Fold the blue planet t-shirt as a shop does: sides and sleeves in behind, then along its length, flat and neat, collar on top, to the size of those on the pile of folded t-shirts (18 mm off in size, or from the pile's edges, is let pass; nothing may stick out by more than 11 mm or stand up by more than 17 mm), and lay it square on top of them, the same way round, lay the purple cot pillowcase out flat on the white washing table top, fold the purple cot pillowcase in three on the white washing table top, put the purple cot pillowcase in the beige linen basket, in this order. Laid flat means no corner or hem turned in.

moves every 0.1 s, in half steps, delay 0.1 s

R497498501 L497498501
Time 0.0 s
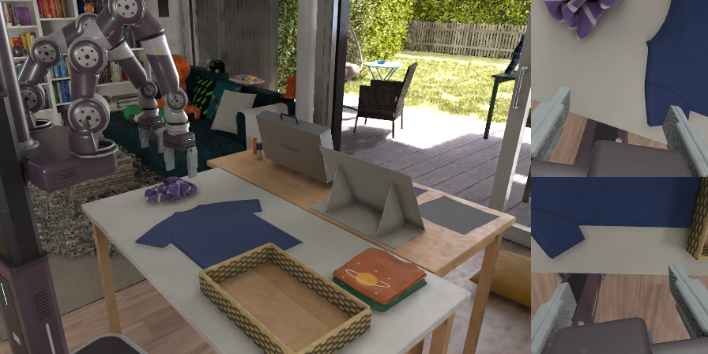C522 R436627567499600500578500437094e411506559 L395634650501600500578500437094e357522632

B500496498
B500487492
B499474484
B499462477
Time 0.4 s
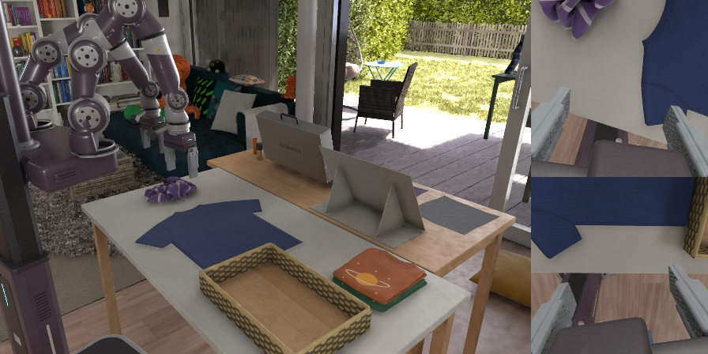C522 R439626563500600499576500435094e415506553 L400635646501600500576499435094e363522628

L508498486 B499452472
R506502490 B498446468
B498443466
B498444466
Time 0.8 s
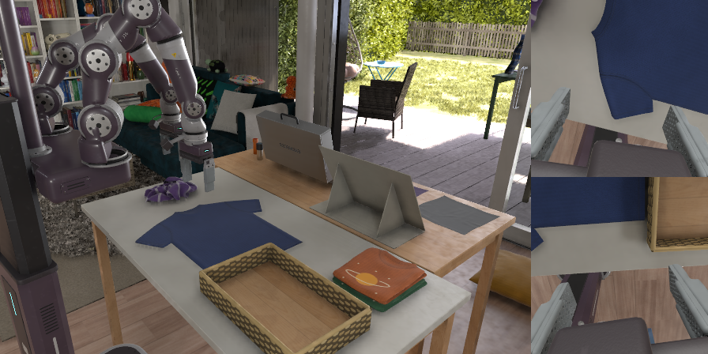C522 R455627539499600500571501429094e427506537 L423635626500600500571500429094e380522615

B498448468
B498455472
B499464478
B500476485
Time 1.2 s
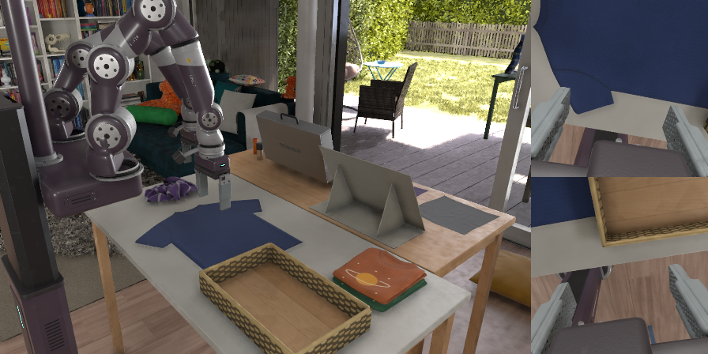C522 R468627513499600500564501423094e440505513 L444634602500600501564500423094e401522595

B500489493
hold
hold
hold
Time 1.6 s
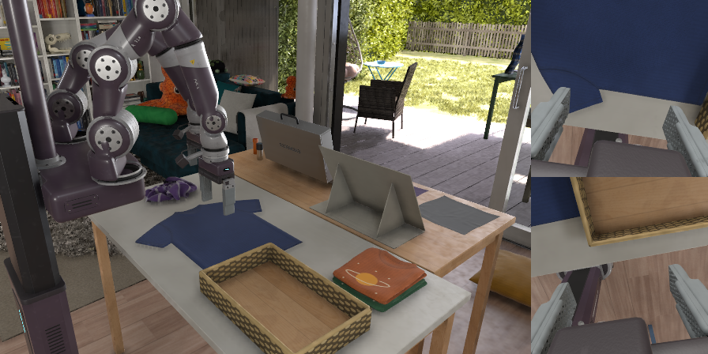C522 R470627508499600500562500422094e443505506 L448635598500600500563500422094e407522589

hold
hold
hold
hold
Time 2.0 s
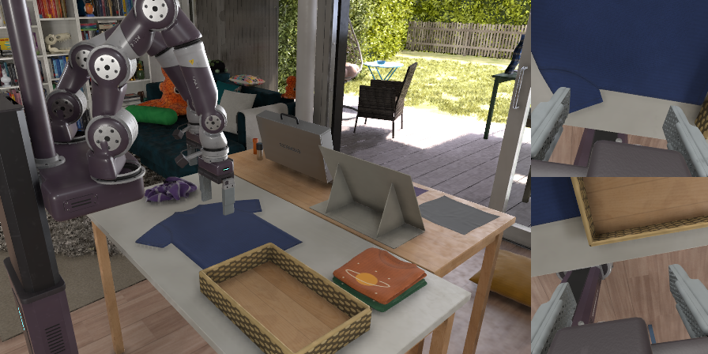C522 R471627508499600500562501422094e444506506 L448634598500600500563500422094e407522589

hold
hold
R509498501500502496500
R525498502501504494500
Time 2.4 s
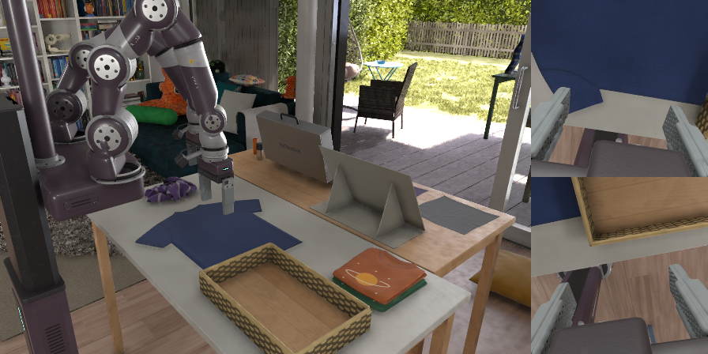C522 R471627508500600500562500422094e444506506 L448634598501600500563500422094e407522589

R540498504503506492500
R551498506503508488500
R561498508503510483500
R568498507504510482500
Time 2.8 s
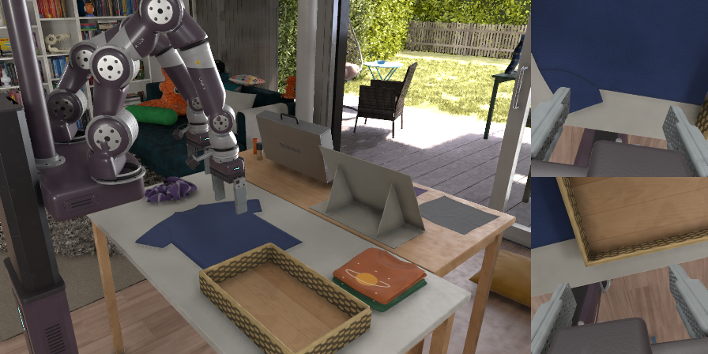C522 R483627510509600502557497418094e447507506 L448635598501600500563500422094e407522589

R570498506504510482500
R571496507503510483500
R570496509504510482500
R570496509504510482500
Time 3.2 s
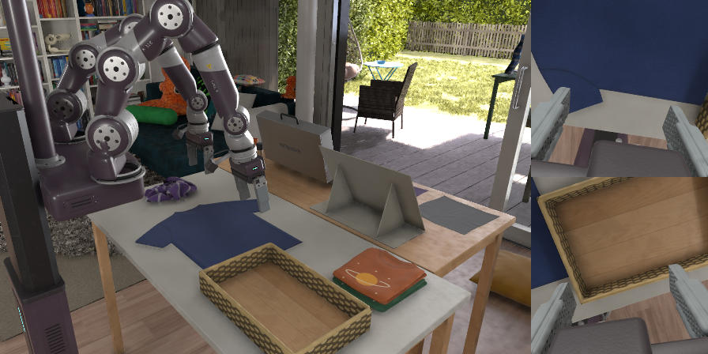C522 R497627511520598504551493414094e451510506 L448634598501600500563500422094e407522589

R564496507503510483500
R557494507502510485500
R543494506501508487500
R528496504502504489500
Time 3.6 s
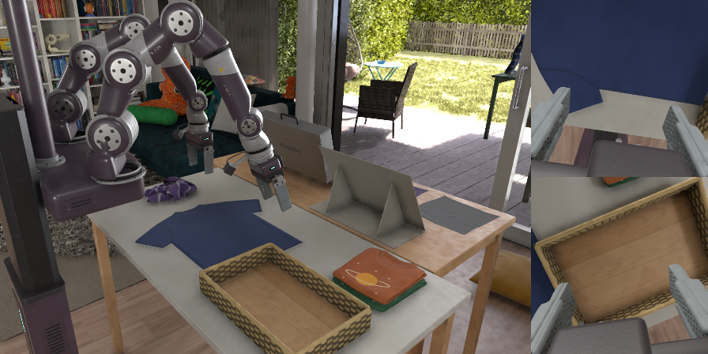C522 R511627512531595504543490410094e456513507 L448635598501600500563500422094e407522589

R513496501
R502498501
hold
hold
hold
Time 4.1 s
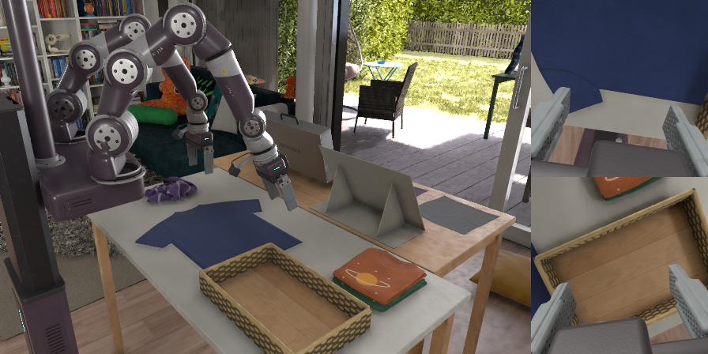C522 R514627513534594504542489410094e458514507 L448634598501600500563500422094e407522589

hold
R496496500
R494496499
R494496499
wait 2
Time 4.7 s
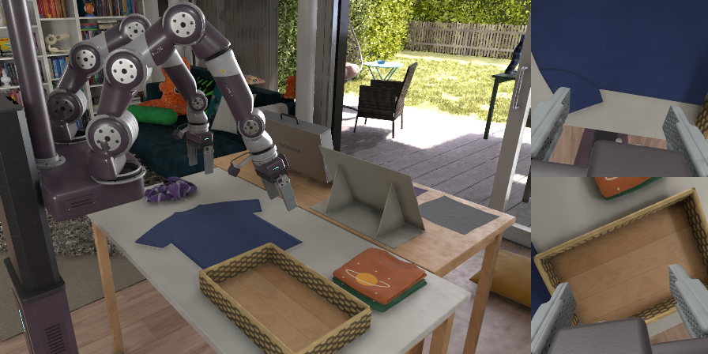C522 R514627513534594504542489410094e457514507 L448634598501600500563500422094e407522589

R483502508499498502500 L487502499
R469508516500498504494 L474508496500500500494
R452512524497496508500 L461514494
R439518530498492511495 L450520493500500500489
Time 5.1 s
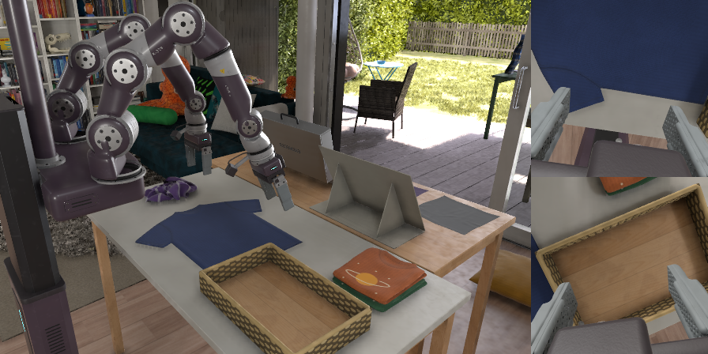C522 R511628514532594504543489410088e457513508 L446635598501600500563500422094e406522589

R431526535497492512500 L447524490
R427532537497492512494 L443528490500500500483
R427536537497492512500 L441532489
R428540535496490514495 L443534490500500500496
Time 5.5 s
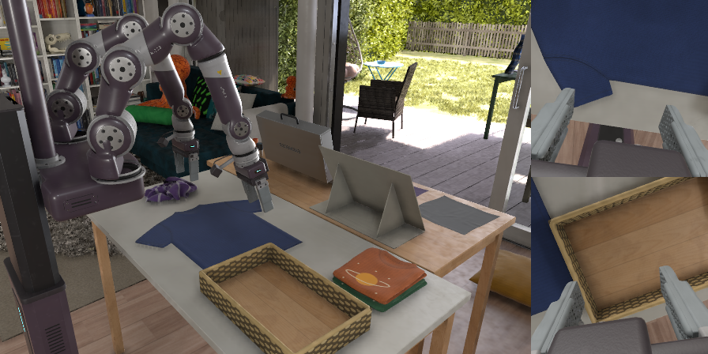C522 R497633521524597504549492413077e454515512 L435641596501600500563500422077e405522589

R431542535496490514500 L444536491
R434544534498490515495 L447538490499500502494
R438546532498490515500 L447538490
R441548529498492515495 L449540491500498500495
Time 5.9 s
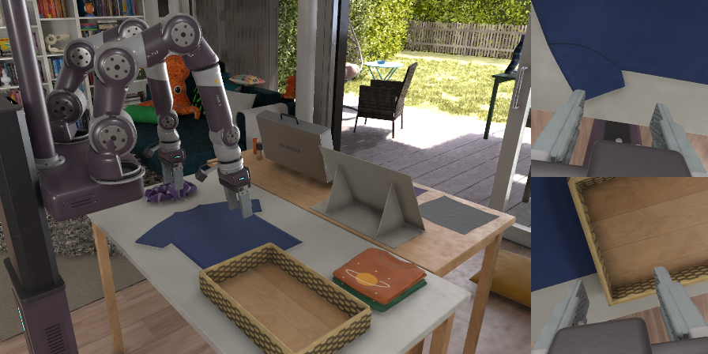C522 R483643528514599502556494417067e453520519 L423650593500600500562500422067e406526590

R444550526499492513500 L450542490
R447552524499490513496 L450542490500500500496
R450554523498492511500 L453544489
R456556522499496506496 L456546491500500500496
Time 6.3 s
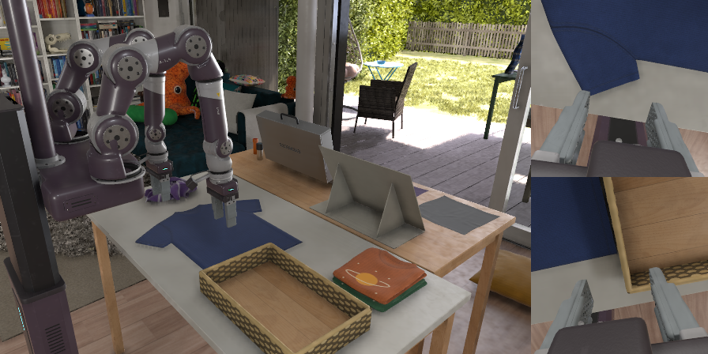C522 R471653534503600500562498421058e458528528 L412660591500600500563500422058e409533591

R459558519 L456548491
R461562518502500501496 L456550491501500498497e524562510
R463566517503500499500 L458554492
R468570518 L462556493500500500497
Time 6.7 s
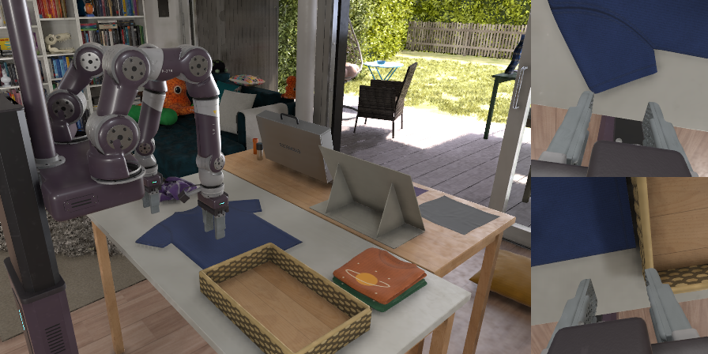C522 R463667539500600499563500422050e455541534 L403671590500600500563500422051e414546593

R474566515 L467554493
R478562512501500498496 L471548494
R483548508 L475538494
R488534504 L482526496
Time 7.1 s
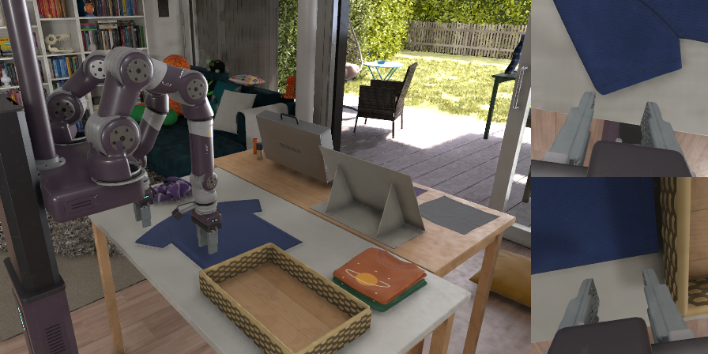C522 R457682543500600500563500422046e450556537 L396683588500600500563500422048e417561594

R494516501 L490512496
Re493506496
R498498499500500500500
hold
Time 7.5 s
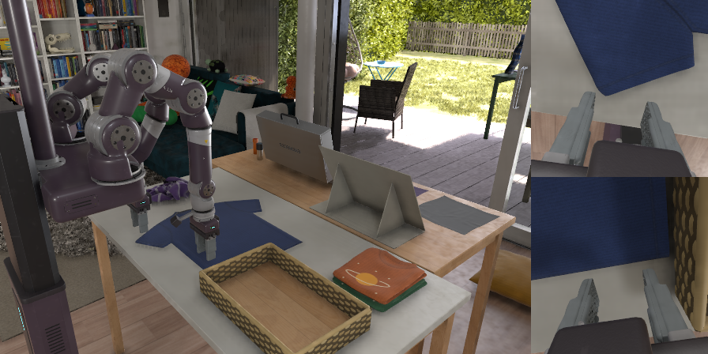C522 R456687543500600500563500422046e450560538 L394687588500600500563500422048e417565594

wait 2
R500500500
R501500498 L497498501
Re494502494 Le500500500
hold
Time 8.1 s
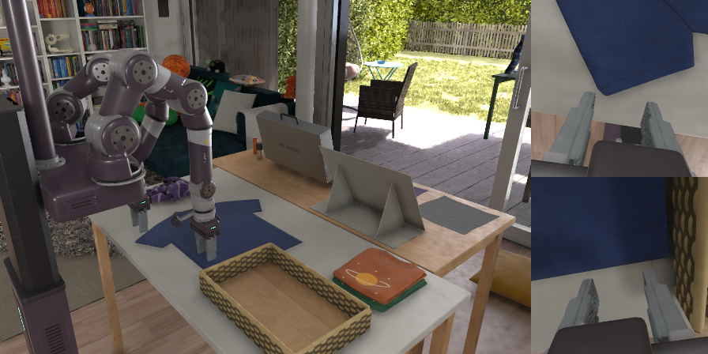C522 R456687543500600500563500422046e450560538 L394687588500600500563500422048e417565594

hold
hold
R500504500 L500504500
R500512500 L502512501
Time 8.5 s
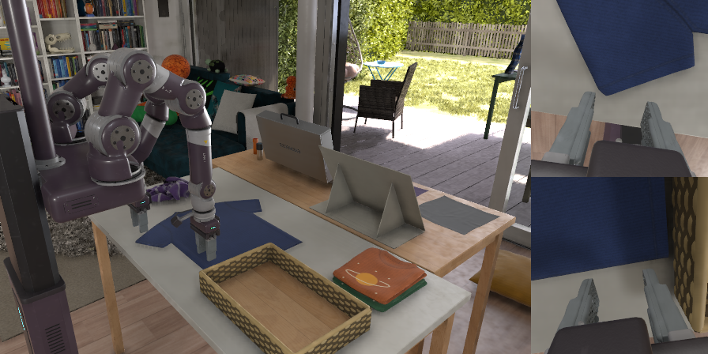C522 R456687543500600500563500422046e449561537 L394687588500600500563500422048e417565594

R500518500e514518511 L502520504
R500524500 L500524504
R500530500 L501528506
R502532501e520532517 L501532506
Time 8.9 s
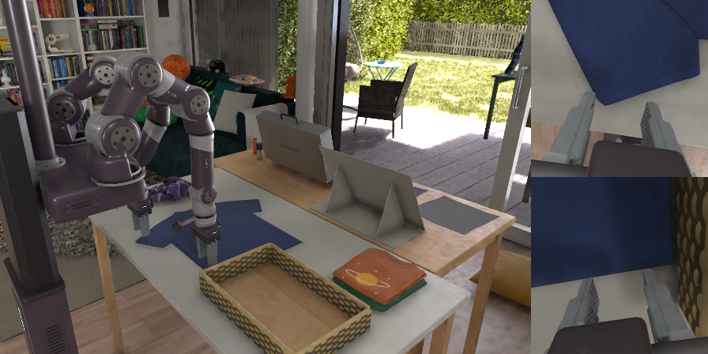C522 R457692543500600500563500422046e451565539 L394692589500600500563500422048e418569595

R500530500 L504530505
R500526500 L504526505
R500518500 L502520504
R500512500 L499514502
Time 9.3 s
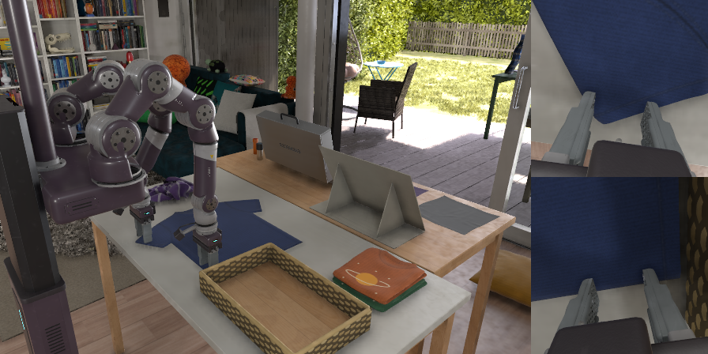C522 R457699544500600500563500422046e454571541 L396699590500600500563500422048e418576597

R500506500
L500500500
L500498500500500500497
R498498499 L498500499500500500496
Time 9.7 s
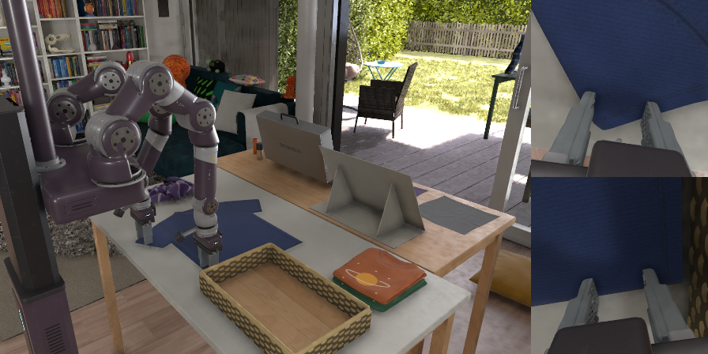C522 R457700544500600500563500422046e455573542 L396700590500600500563500422046e418578597

hold
L498498499
hold
hold
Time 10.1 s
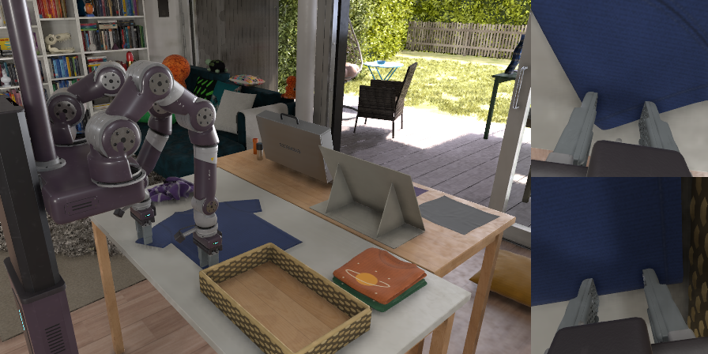C522 R457700544500600500563500422046e455573541 L396700590500600500563500422044e418578597

hold
R498502499 L498504499500500500503
R498506499 L498506499
hold
hold
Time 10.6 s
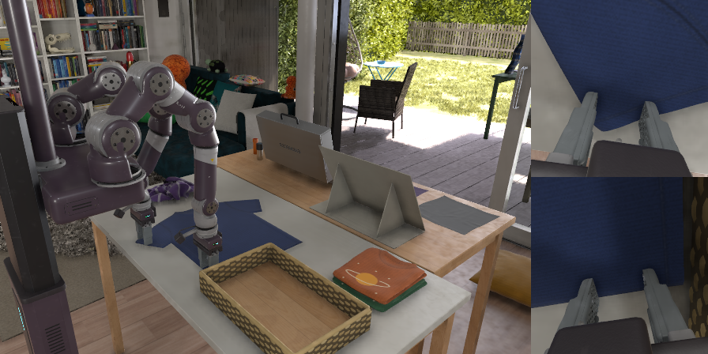C522 R457701544500600500563500422046e455574541 L396701590500600500563500422044e418579597

hold
L498500499500500500497
hold
hold
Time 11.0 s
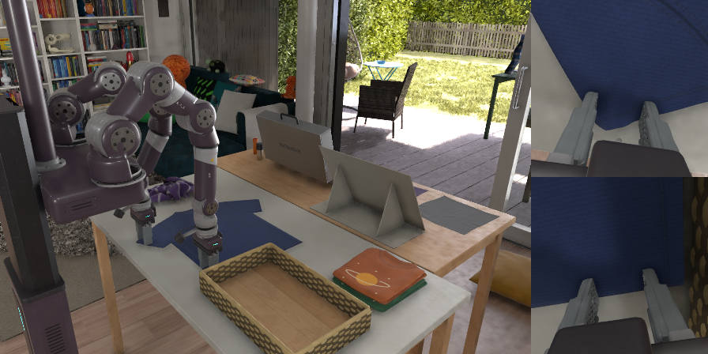C522 R457701544500600500563500422046e455574542 L396701590500600500563500422044e418579597

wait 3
L497500501500500500503
hold
hold
L500500500501500498497
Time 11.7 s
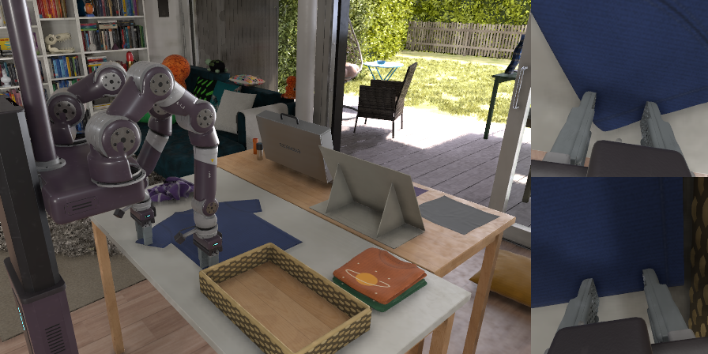C522 R457701544500600500563500422046e455574542 L396701590500600500563500422047e417579598

hold
R498502499 L498502499500500500500
R498504499 L498504499
L498504499
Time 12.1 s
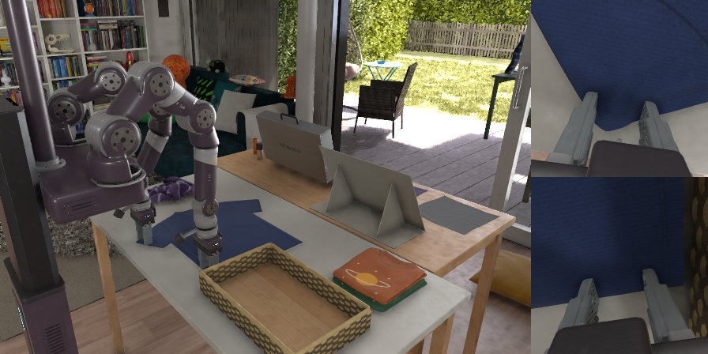C522 R457701544500600500563500422046e455575542 L396701590500600500563500422044e417579598

hold
L498504499500500500503
hold
hold
R498502499
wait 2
R498502499500500500494 L498504499500500500494
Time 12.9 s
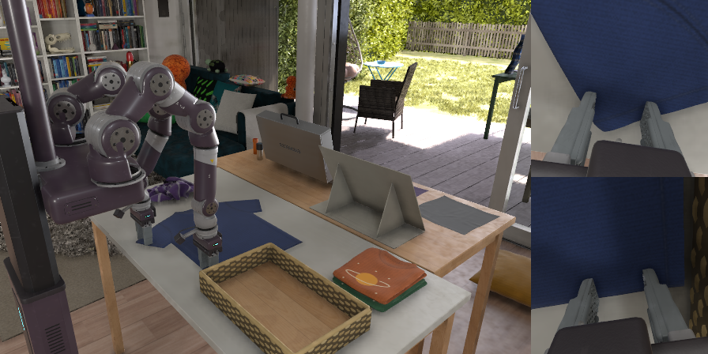C522 R457701544500600500563500422046e455575542 L396701590500600500563500422046e417579598

hold
hold
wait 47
R498502499500500500494 L498504499500500500494
hold
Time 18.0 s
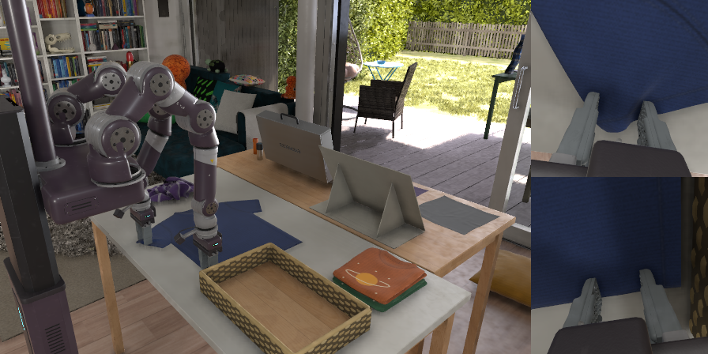C522 R457701544500600500563500422040e455575542 L396701590501600500563499422040e417579598

hold
hold
hold
hold
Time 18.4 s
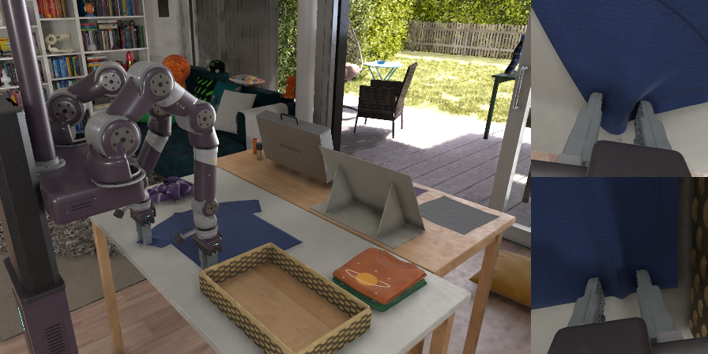C522 R457701544500600500563500422034e455575541 L396701590501600500563499422035e417579598

R498502499500500500495 L497504501502500501494
hold
R498502499500500500497 L498504499
hold
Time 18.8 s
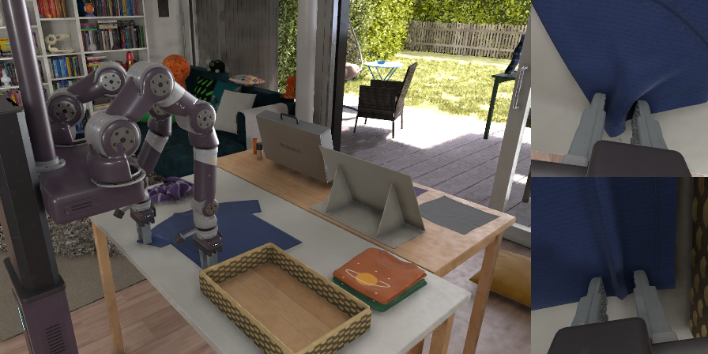C522 R457701544500600500563500422027e455575541 L396701590500600500563500422029e417579598

R498502499499500502497 L497504501500500500494
hold
R498502499500500500497
hold
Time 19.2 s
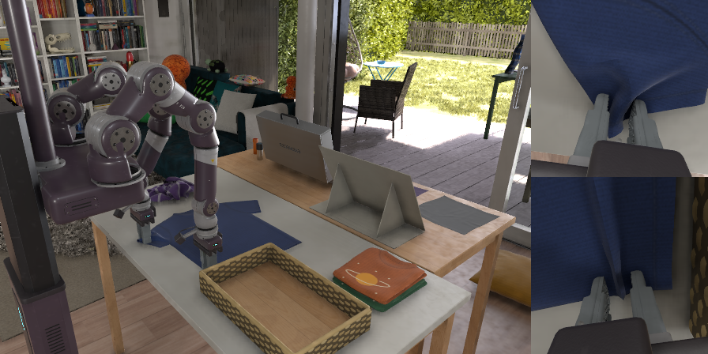C522 R457701544500600500563500422021e455575541 L396701590501600500563500422023e417579598

hold
R498502499500500500496 L498504499500500500494
hold
hold
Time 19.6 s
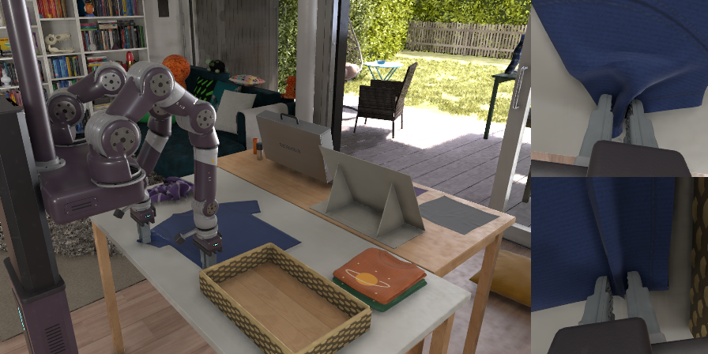C522 R457701544500600500563500422018e455575541 L396701590501600500563499422017e417579598

R498502499500500500494 L497504501500500500494
hold
hold
hold
R498502499498500499496 L498504499502500501497
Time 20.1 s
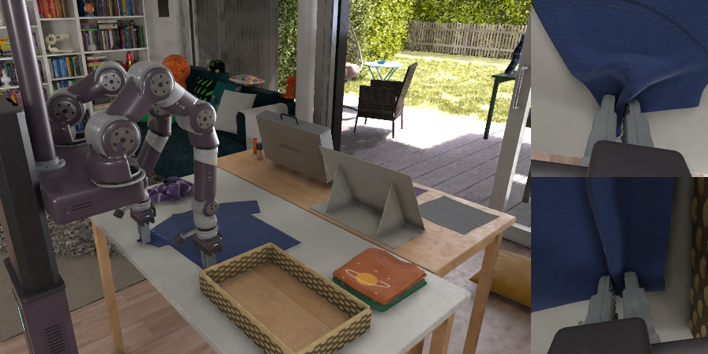C522 R457701544500600501563500422012e455575541 L396701590501600500563499422011e417579598

L498504499502500501504
R498502499499500502497
L497504501
R498502499500500500504
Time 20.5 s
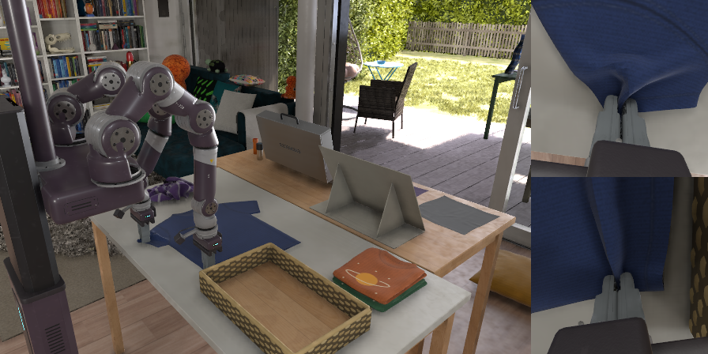C522 R457701544500600500563500422004e454575541 L396701590501600500563500422006e418579597

hold
hold
R498502499500500500497
L497504501500500500490
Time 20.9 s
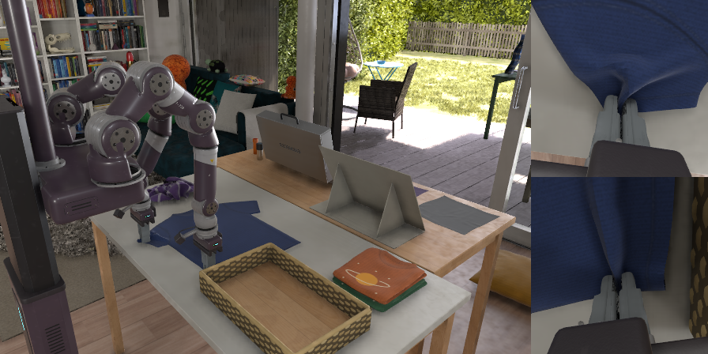C522 R457701544500600500563500422007e454575541 L396701590501600500563500422006e417579598

hold
hold
hold
hold
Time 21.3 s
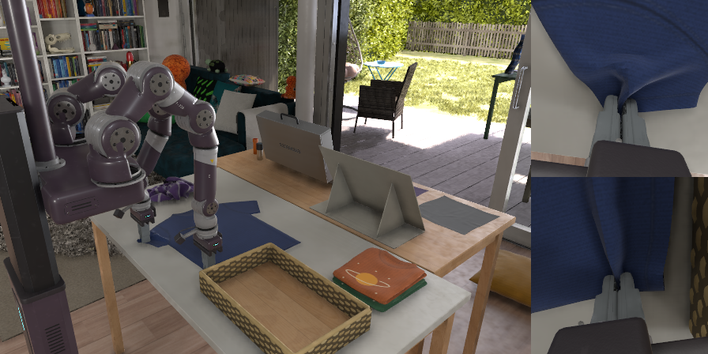C522 R457701544500600500563500422004e455575541 L396701590501600500563499422006e417579598

hold
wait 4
R498498499 L499496502
R499494502 L501486503
R501490503 L502476504
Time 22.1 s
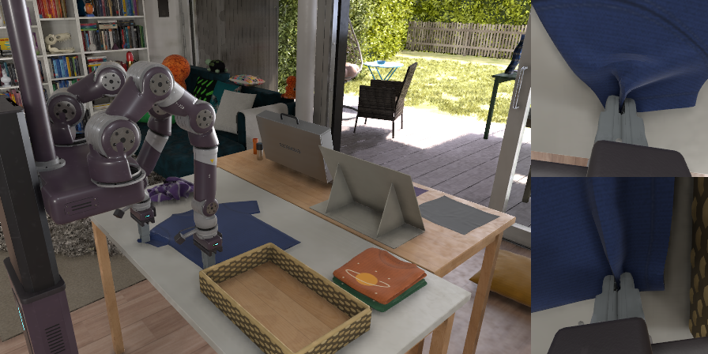C522 R457701544500600500563500422004e455574541 L396701591501600500563500422003e417578598

R502484501 L504466505
R503480502 L507462507499500502500
R504480505499500502500 L511460509
R507480507496500502500 L515462514499500502500
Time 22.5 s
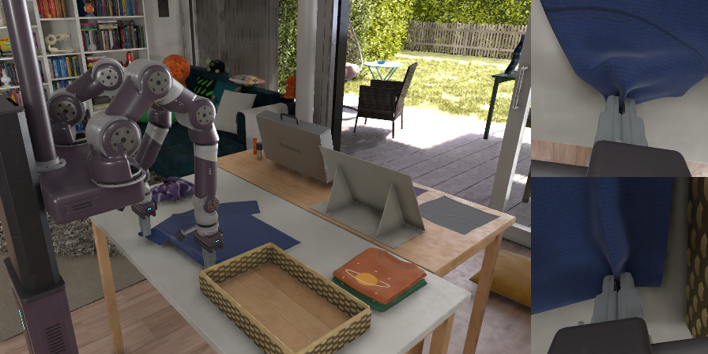C522 R458698544500600500563500422004e454572541 L397694592500600500563500422003e417571599

R507480507495500504500 L518462516500500504500
R509480508495500504500 L522464518500500504500
R511482509497500505500 L522466518498500503500
R511482509497500505500 L522468521498500503500
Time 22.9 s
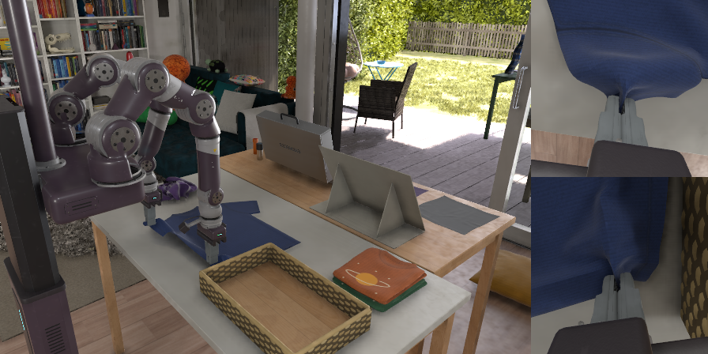C522 R460694546497600497563500422004e455568542 L402685595498600499563500422003e416561601

R511484512495500504500 L524468522499500506500
R511484509494500506500 L527470521
R512484510494500506500 L528472522498500503500
R512486510495500504500 L527476524497500505500
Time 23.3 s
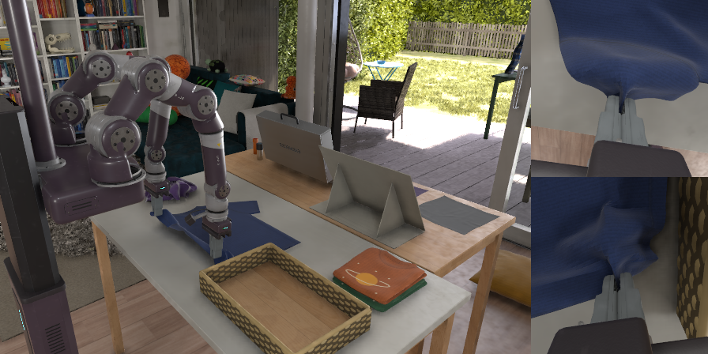C522 R463690549493600494563500422004e456565543 L407678600495600498563501422003e414552604

R512488510494498506500 L526478526499500506500
R515488514494500506500 L529480525498500503500
R515488514494500506500 L533482526497500505500
R514492511495500508500 L533486526497500505500
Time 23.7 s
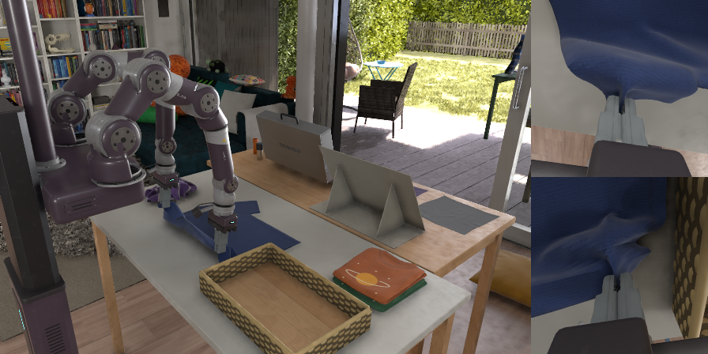C522 R466688551489599490563499422004e457564544 L414673606491600496563502422003e414547606

R516494512495500508500e543496534 L529494525497500505500e500500504
R515498514494500506500 L530502528497500505500
R513502513493500507500 L533508530497500505500
R515502514494500506500 L530510528498500503500
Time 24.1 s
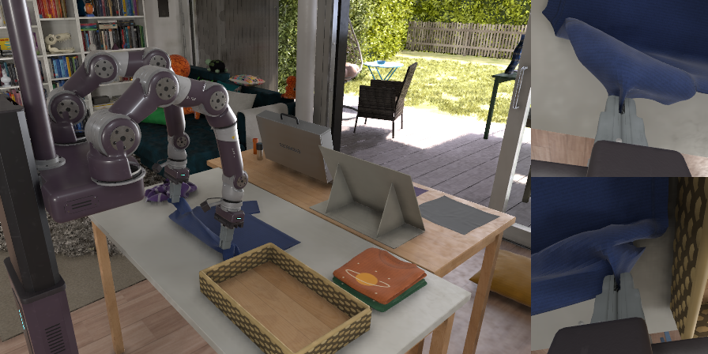C522 R470687555482597484563499422004e464566549 L422672613486599492563503422003e414550610

R514500511494500506500 L529512525498500503500
R514504511494500506500 L529516525498500503500
R514508511495500504500 L529520525498500503500
R514508511497500505500 L527524524498500503500
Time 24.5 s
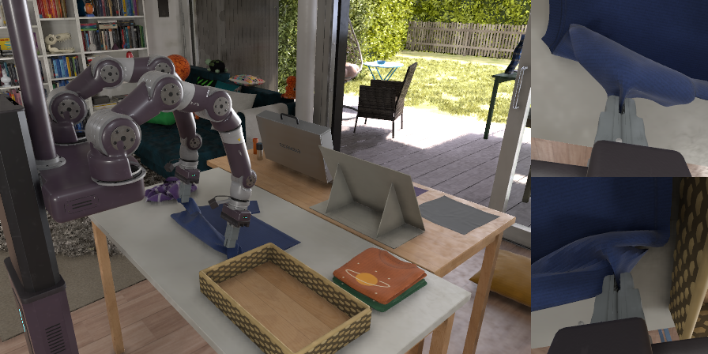C522 R473687557477595480563499422004e465569550 L428675618483598490563503422003e416554612

R512510510497500505500 L526526523
R511512509494498506500 L524528522499500502500
R511510509494498506500 L522530521498500503500
R511512509495500504500 L522532518498500503500
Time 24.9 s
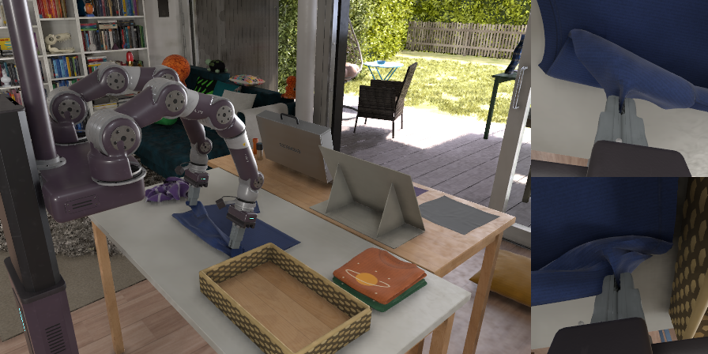C522 R476690560473593477563499423004e467575552 L434681624481597488563503422003e418564615

R509514508495500504500 L520534517500500504500
R507514507497500505500 L517536515
R506514506498500503500 L513536513500500500500
R503516502 L510536511500500500500
